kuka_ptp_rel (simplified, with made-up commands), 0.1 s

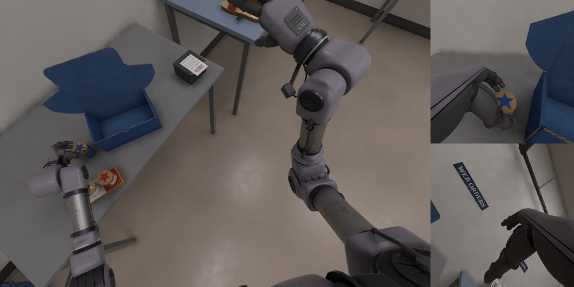R joints 27 14 134 35 -62 -20, 574 -215 472, 85 20 -48, 34 48 81, 96, tips 15 -12 123, 26 105 124, 5 106 125, -16 106 122, -40 102 103. L joints 13 19 85 7 -49 68, 619 418 69, 49 -38 -79, -61 -80 0, 67, tips 15 -6 124, 24 -88 125, 5 -87 125, -11 -40 66, -27 -37 59. Torso joints 471. Base. Camera 213 -18 758, 34 -11 -93, -31 -95 0

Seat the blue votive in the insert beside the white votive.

L: PTP_REL {A1 -0.07, A2 -0.26, A3 -0.94, A4 -0.20, A5 1.00, A6 -0.07}
L: GRIP(59.8)
L: SET_thumb({thumb_x 0.0, thumb_y -4.4, thumb_z 0.0})
L: SET_index({index_x -0.1, index_y 3.6, index_z 0.0})
L: SET_middle({middle_x 0.0, middle_y 3.5, middle_z 0.0})
